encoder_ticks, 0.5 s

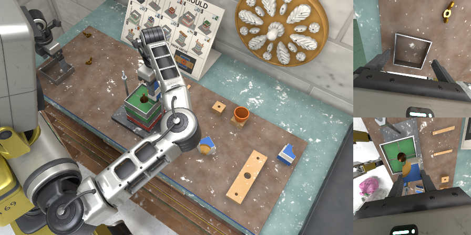R joints 104 6 -92 76 -77 93 -36, 455 32 1065, 0 -1 -100, 96 28 0, 44. L joints 118 109 -121 117 -100 90 25, 269 475 928, 0 0 -100, 24 -97 0, 110. Torso joints 435. Base. Camera 96 -516 1893, 34 42 -84, 78 -62 0
3227,2111,996,2911,1177,3101,1636,44,3389,3290,666,3382,911,3071,2330,110,435,0,0,2048

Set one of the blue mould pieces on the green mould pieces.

3221,2116,992,2932,1170,3087,1657,33,3389,3289,667,3382,911,3071,2330,110,435,0,0,2048
